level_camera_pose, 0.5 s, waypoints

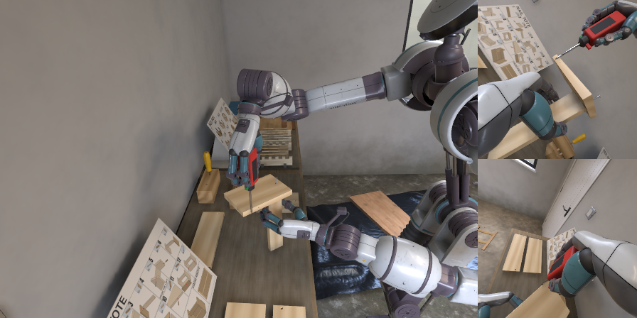R -14 466 724, 2 100 0, -51 1 -86, 35, tips 21 29 153, 29 84 154, 5 85 154. L 60 670 839, -46 -9 88, 88 5 46, 48, tips 22 -23 153, 30 -92 154, 6 -92 154. Base. Camera 1704, -5 49 87, 100 9 0
R496616431502600500449501414035t500500500i500500500m500500500 L515668460454491588588505546048t500500500i500500500m500500500 B500500500

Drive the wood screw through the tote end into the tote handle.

R496616432502600500449501414021t504538487i500472490m501484494 L515669460454492588588506546033t497459488i499528492m500513497
